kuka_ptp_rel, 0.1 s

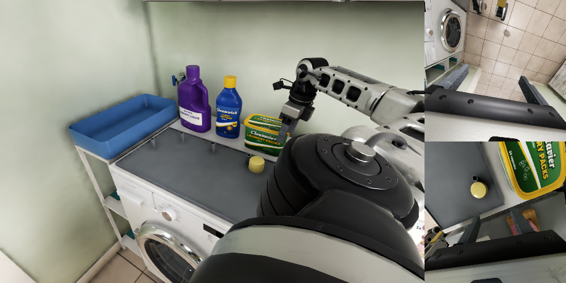R joints 99 126 -93 85 -92 87 -27, 122 -686 157, 12 -3 -99, -24 -97 0, 66. L joints 152 29 -120 90 -39 97 -130, 379 140 451, 0 0 -100, 0 100 0, 110. Torso joints 471. Base. Head -63 34. Camera 80 -79 512, 37 -74 -56, -89 -45 0

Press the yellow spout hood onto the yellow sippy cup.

R: PTP_REL {A1 -0.30, A2 -2.49, A3 -2.97, A4 0.42, A5 -0.15, A6 -1.76, A7 0.66}
L: PTP_REL {A1 0.00, A2 0.06, A3 -0.02, A4 0.07, A5 -0.02, A6 -0.04, A7 0.00}
